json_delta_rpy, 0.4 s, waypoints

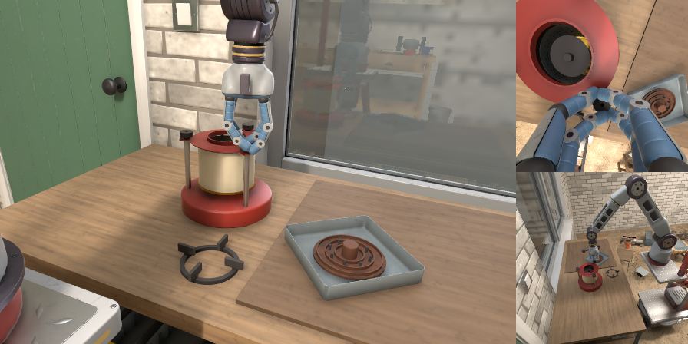R 733 -67 181, 0 0 -100, 28 -96 1, 0, tips 19 -11 148, 18 0 143, -18 13 148, -18 3 141. Camera 119 -330 402, 86 33 -39, 38 -93 4

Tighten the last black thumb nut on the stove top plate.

{"arm": {"position": {"x": -0.4, "y": 0.0, "z": 0.7}, "rotation": {"roll": 0.1, "pitch": -0.1, "yaw": -0.4}, "grip": 0.18, "thumb": {"thumb_x": -0.8, "thumb_y": -5.0, "thumb_z": -1.6}, "index": {"index_x": 0.0, "index_y": 24.8, "index_z": 3.8}, "middle": {"middle_x": 0.0, "middle_y": 4.0, "middle_z": -2.0}, "ring": {"ring_x": 0.0, "ring_y": -28.5, "ring_z": 6.0}}}
